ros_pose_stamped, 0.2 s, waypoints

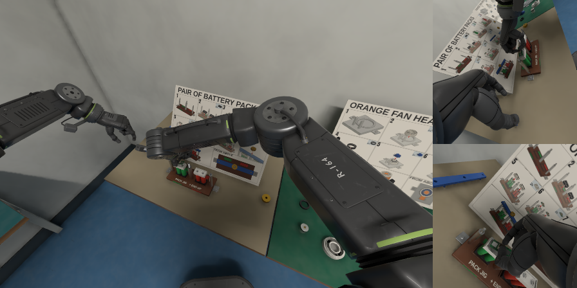R 517 107 96, -8 5 -100, 93 -37 -9, 0, tips 15 29 91, 15 47 92, 6 37 56, -8 35 50, -18 34 45. L 586 298 157, 0 0 -100, -15 99 0, 25, tips 13 -14 104, 13 -66 105, 5 -37 62, -9 -33 55, -18 -33 50. Base. Camera 134 -3 602, 67 -5 -74, -7 -100 0
right_pose: {position: {x: 0.5174, y: 0.1072, z: 0.0959}, orientation: {x: -0.826, y: -0.561, z: 0.019, w: 0.044}}
right_gripper: {position: 0.0000}
right_thumb: {thumb_x: 0.0154, thumb_y: 0.0294, thumb_z: 0.0907}
right_index: {index_x: 0.0154, index_y: 0.0468, index_z: 0.0919}
right_middle: {middle_x: 0.0057, middle_y: 0.0367, middle_z: 0.0563}
right_ring: {ring_x: -0.0080, ring_y: 0.0353, ring_z: 0.0497}
right_little: {little_x: -0.0180, little_y: 0.0342, little_z: 0.0454}
left_pose: {position: {x: 0.5855, y: 0.2979, z: 0.1565}, orientation: {x: 0.074, y: -0.997, z: 0.001, w: 0.000}}
left_gripper: {position: 0.0251}
left_thumb: {thumb_x: 0.0128, thumb_y: -0.0135, thumb_z: 0.1041}
left_index: {index_x: 0.0126, index_y: -0.0656, index_z: 0.1052}
left_middle: {middle_x: 0.0054, middle_y: -0.0369, middle_z: 0.0624}
left_ring: {ring_x: -0.0085, ring_y: -0.0334, ring_z: 0.0551}
left_little: {little_x: -0.0177, little_y: -0.0326, little_z: 0.0499}
base: {forward: 0.0000, left: 0.0000, turn_left: 0.000}

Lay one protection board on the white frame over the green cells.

right_pose: {position: {x: 0.5172, y: 0.1074, z: 0.0930}, orientation: {x: -0.822, y: -0.567, z: 0.020, w: 0.049}}
right_thumb: {thumb_x: 0.0155, thumb_y: 0.0335, thumb_z: 0.0883}
right_index: {index_x: 0.0156, index_y: 0.0431, index_z: 0.0900}
right_middle: {middle_x: 0.0056, middle_y: 0.0366, middle_z: 0.0565}
right_ring: {ring_x: -0.0081, ring_y: 0.0355, ring_z: 0.0495}
right_little: {little_x: -0.0177, little_y: 0.0342, little_z: 0.0454}
left_pose: {position: {x: 0.5852, y: 0.2983, z: 0.1561}, orientation: {x: 0.074, y: -0.997, z: 0.001, w: 0.000}}
left_gripper: {position: 0.0253}
left_thumb: {thumb_x: 0.0128, thumb_y: -0.0133, thumb_z: 0.1041}
left_index: {index_x: 0.0126, index_y: -0.0657, index_z: 0.1052}
left_middle: {middle_x: 0.0047, middle_y: -0.0371, middle_z: 0.0623}
left_ring: {ring_x: -0.0086, ring_y: -0.0334, ring_z: 0.0553}
left_little: {little_x: -0.0181, little_y: -0.0327, little_z: 0.0492}
